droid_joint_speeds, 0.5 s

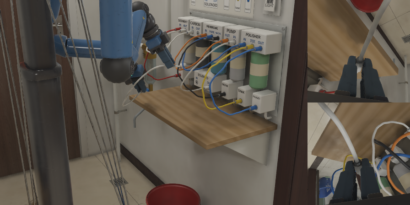R joints -49 -13 133 -30 -107 82, 345 -72 239, 47 -20 -86, 65 73 19, 13. L joints -26 -27 111 -24 -63 75, 352 174 70, 49 17 -85, -62 76 -21, 13. Torso joints 805. Base. Camera -399 -1253 590, 46 82 -34, 87 -50 -2

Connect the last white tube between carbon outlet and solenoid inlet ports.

[-0.03, 0.52, -0.19, 0.10, -0.01, -0.65, 1.00, 0.13, 0.20, -0.16, 0.35, 0.34, -0.87, 1.00, 0.000, 0.000, 0.000, 0.000]
